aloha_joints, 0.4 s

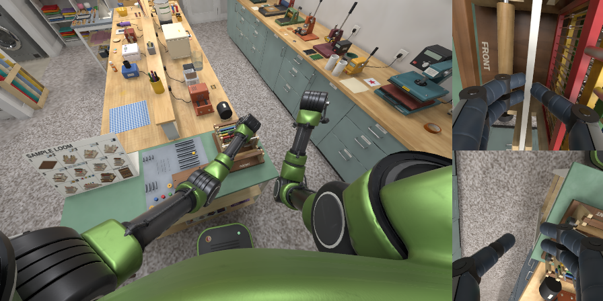R joints 23 19 119 -22 -93 -154, 537 -466 326, 15 -8 -98, -52 84 -15, 30, tips 0 -24 146, 12 23 147, -12 23 147. L joints -43 39 58 -31 -72 -126, 597 -189 159, -1 -1 -100, 99 14 -1, 4, tips 0 11 145, 12 -10 146, -12 -10 146. Torso joints 768. Base. Camera 102 -15 899, 51 -9 -85, -17 -99 0
[-0.749, 0.679, 1.009, -0.539, -1.252, -2.191, 0.03, 0.000, 0.011, 0.145, 0.012, -0.010, 0.146, -0.012, -0.010, 0.146, 0.407, 0.334, 2.072, -0.388, -1.615, -2.686, 0.24, 0.000, -0.024, 0.146, 0.012, 0.023, 0.147, -0.012, 0.023, 0.147, 0.768, 0.000, 0.000, 0.000]

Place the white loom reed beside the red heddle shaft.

[-0.749, 0.679, 1.008, -0.540, -1.250, -2.190, 0.05, 0.000, 0.012, 0.144, 0.012, -0.011, 0.146, -0.012, -0.011, 0.146, 0.407, 0.334, 2.073, -0.388, -1.615, -2.686, 0.23, 0.000, -0.024, 0.146, 0.012, 0.023, 0.147, -0.012, 0.023, 0.147, 0.768, 0.000, 0.000, 0.000]
